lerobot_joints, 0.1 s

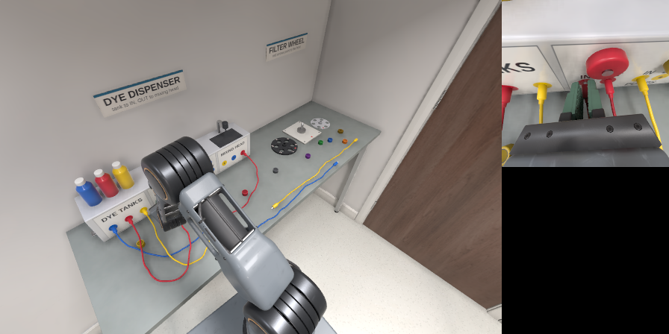R joints -11 49 111 17 -39 159, 619 70 59, 85 -3 -52, 9 -97 20, 12. Torso joints 515. Base. Camera 2 117 747, 57 -43 -69, -60 -80 0
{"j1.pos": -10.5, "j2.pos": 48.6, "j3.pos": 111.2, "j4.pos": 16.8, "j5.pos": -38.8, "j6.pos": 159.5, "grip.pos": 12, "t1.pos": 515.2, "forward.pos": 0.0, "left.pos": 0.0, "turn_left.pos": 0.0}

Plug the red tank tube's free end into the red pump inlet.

{"j1.pos": -10.5, "j2.pos": 50.5, "j3.pos": 107.4, "j4.pos": 16.5, "j5.pos": -39.7, "j6.pos": 159.7, "grip.pos": 0, "t1.pos": 515.3, "forward.pos": 0.0, "left.pos": 0.0, "turn_left.pos": 0.0}
